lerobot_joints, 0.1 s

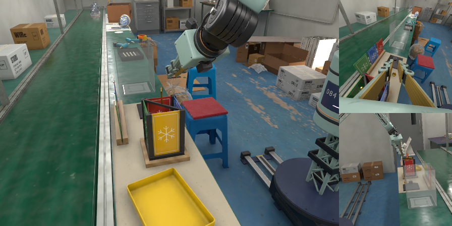R joints -17 48 99 -66 63 -37, 863 -31 271, 19 -79 -58, -97 -23 -1, 19. Torso joints 160. Base. Camera 1063 739 551, -20 -85 -49, -97 24 -2
{"j1.pos": -17.0, "j2.pos": 47.8, "j3.pos": 99.3, "j4.pos": -66.0, "j5.pos": 62.5, "j6.pos": -37.2, "grip.pos": 11, "t1.pos": 159.9, "forward.pos": 0.0, "left.pos": 0.0, "turn_left.pos": 0.0}

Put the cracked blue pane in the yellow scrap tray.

{"j1.pos": -20.1, "j2.pos": 52.4, "j3.pos": 87.9, "j4.pos": -55.5, "j5.pos": 73.1, "j6.pos": -39.5, "grip.pos": 11, "t1.pos": 159.8, "forward.pos": 0.0, "left.pos": 0.2, "turn_left.pos": 0.0}
